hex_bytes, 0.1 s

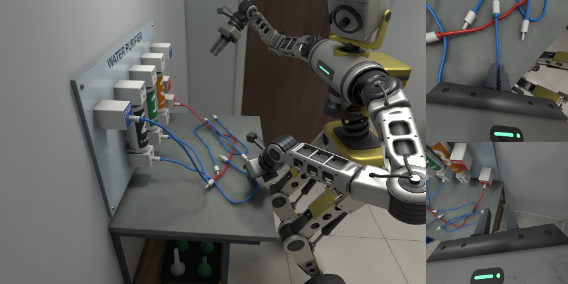R 10 349 1206, -63 74 -22, -33 0 94, 28. L 131 596 697, -25 85 47, 88 0 47, 5. Base. Camera 616, 1 55 83, 100 -1 0

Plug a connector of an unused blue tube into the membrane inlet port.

800800800800800800BE28287FF7B57F587981BFFF800800800
